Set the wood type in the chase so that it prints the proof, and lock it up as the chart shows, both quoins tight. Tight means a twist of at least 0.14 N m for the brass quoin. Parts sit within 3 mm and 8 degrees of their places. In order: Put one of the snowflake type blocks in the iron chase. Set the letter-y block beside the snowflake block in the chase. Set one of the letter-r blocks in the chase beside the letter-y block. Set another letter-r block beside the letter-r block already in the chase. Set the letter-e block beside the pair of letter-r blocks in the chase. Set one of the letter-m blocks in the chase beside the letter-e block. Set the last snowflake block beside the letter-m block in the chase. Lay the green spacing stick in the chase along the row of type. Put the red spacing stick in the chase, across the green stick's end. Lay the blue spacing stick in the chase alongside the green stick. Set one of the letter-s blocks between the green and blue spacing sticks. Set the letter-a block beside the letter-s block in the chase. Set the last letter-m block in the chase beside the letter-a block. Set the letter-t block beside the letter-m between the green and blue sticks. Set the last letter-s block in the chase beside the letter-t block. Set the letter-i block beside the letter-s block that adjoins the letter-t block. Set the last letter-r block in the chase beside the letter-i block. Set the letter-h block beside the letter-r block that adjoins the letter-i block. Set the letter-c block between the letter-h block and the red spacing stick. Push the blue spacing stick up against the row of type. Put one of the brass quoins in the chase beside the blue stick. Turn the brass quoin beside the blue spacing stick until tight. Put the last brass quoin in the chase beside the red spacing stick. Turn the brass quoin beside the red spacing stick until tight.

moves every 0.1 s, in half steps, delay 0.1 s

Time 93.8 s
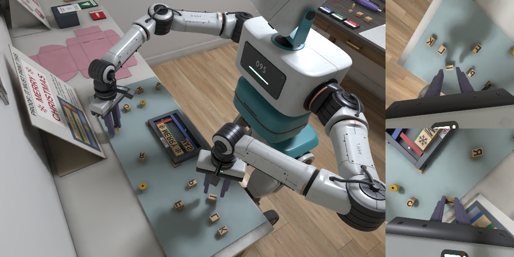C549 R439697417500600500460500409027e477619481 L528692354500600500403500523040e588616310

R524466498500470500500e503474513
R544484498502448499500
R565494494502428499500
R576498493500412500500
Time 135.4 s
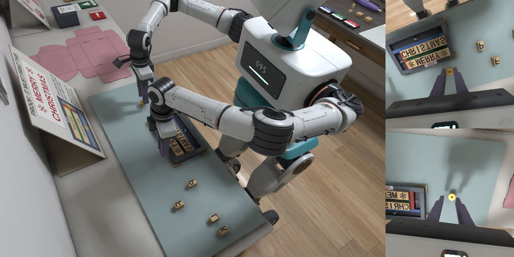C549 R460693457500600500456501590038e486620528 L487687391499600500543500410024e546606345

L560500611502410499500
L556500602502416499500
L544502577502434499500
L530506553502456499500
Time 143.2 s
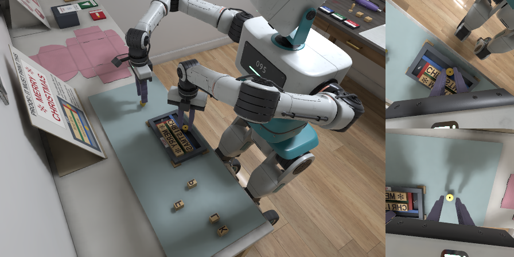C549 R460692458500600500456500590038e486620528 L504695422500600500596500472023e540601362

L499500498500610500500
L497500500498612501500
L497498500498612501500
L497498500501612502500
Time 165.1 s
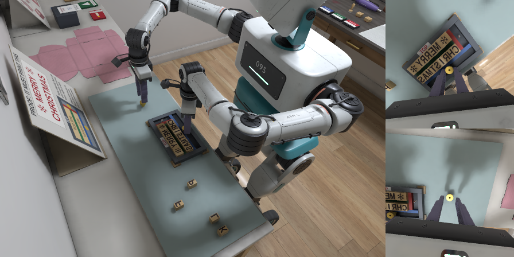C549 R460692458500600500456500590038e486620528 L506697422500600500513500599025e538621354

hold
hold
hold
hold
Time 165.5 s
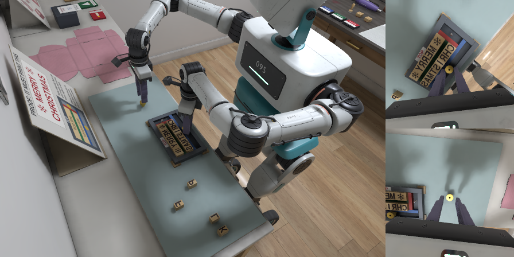C549 R460692458500600500456500590038e486620528 L506697422500600500525500597028e538621354

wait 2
L500502503500458500500e500490503
L499502506500416500500
L499500508500400500500
L496500508500400500500
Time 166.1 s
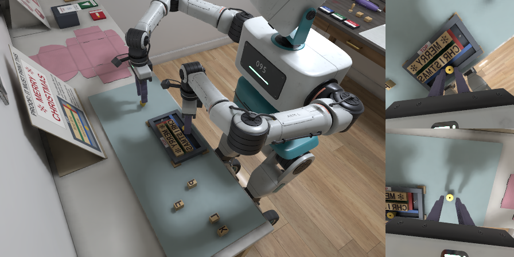C549 R460692458500600500456500590038e486620528 L506697422500600500503500600028e538620355

L494500505500400500500
L494500502500400500500
L494500502500400500500
L497500502500406500489
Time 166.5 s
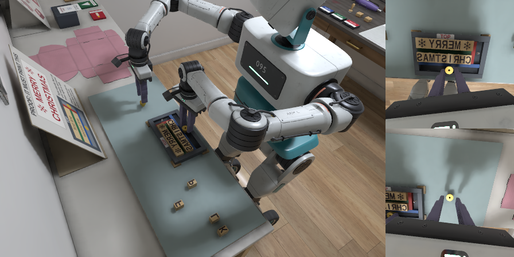C549 R460692458500600500456500590038e486620528 L505697423500600500433500574028e537618356

L498500501500438500500
hold
L500500500500526500500
L503500500500562500500
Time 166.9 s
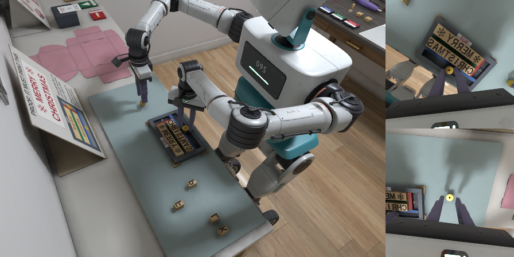C549 R460692458500600500456500590038e486620528 L505697424500600500404500527028e537618357

L503500498500578500500
L503500498500576500500
L502500499500548500500
L500500500500518500490
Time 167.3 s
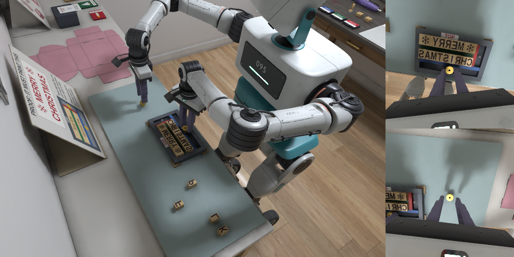C549 R460692458500600500456500590038e486620528 L505697423500600500429500571024e537619356

hold
hold
L499500498501532502500
L500500497500562500500
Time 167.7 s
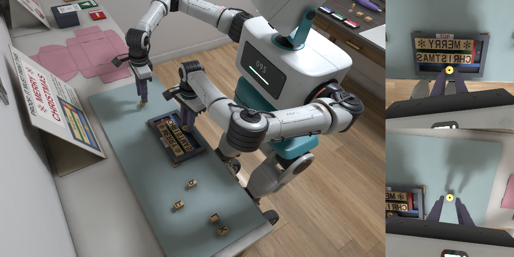C549 R460692458500600500456500590038e486620528 L506697423500600500435500576023e537619356

L499500496500574500500
L498500494500570500500
L493500495500546503490
L492500496500518503490
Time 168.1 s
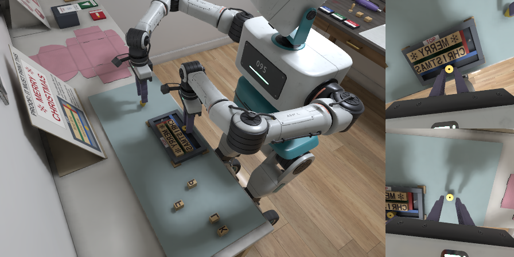C549 R460692458500600500456500590038e486620528 L507697423501600500471500596025e538620355

hold
hold
hold
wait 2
R499512498
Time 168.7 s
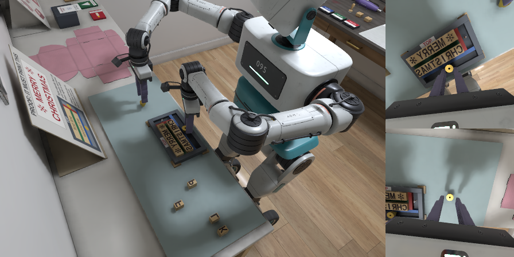C549 R460692458500600500456500590038e486620528 L507697423502600500484500599024e538621355

R499522498
R497524500
R497520500
R500516500
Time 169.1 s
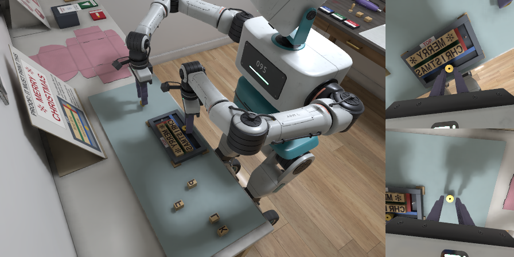C549 R460696457500600500456500590038e485621528 L507697423502600500484500599024e538621355

R500512500500502500500
hold
hold
R497500500500500500484 L489500499500502503514
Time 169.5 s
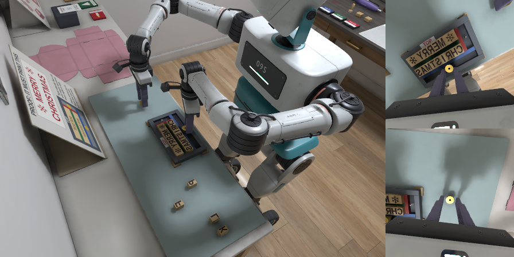C549 R460698457500600500456500590038e485622528 L507697423502600500484500599024e538621355

L489500499500502503504
hold
R500502500
hold
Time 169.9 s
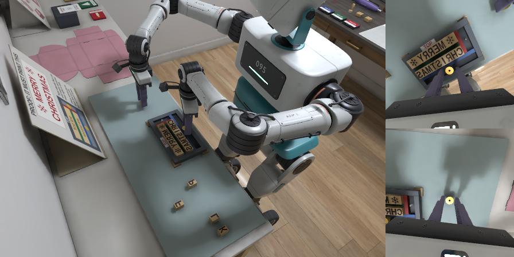C549 R459698457500600500456500590025e485622527 L505697422501600500485500599038e538621355

hold
hold
hold
R500486500 L500490500
R500472500 L502482496500498500522
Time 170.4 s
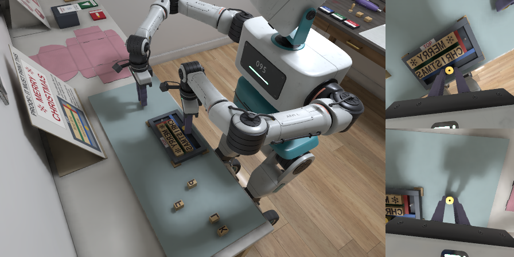C549 R459698457500600500456500590024e485622528 L506697422500600500485500599028e538620355

R503456498500498500500 L509476483500496500500
R507450492500494500500e500476497 L516476462500490500500e522478460
R521464478500482500500 L527478428500482500500
R536482461502466499500 L541482401500478500500
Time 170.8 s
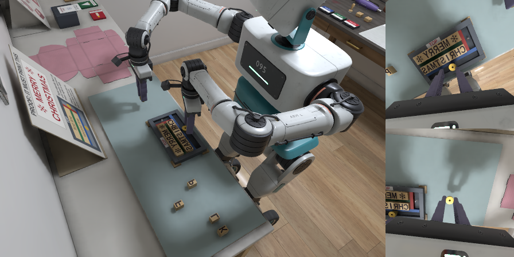C549 R460690457500600500455500589024e486619528 L507692418500600500481500598047e540617351

R550494444502454499500 L548482384500474500500
R560498434500444500500 L552480376500472500500
R562500430500442500500 L553480374499470498500
R558500435499446498500 L553480374499470498500e609490418
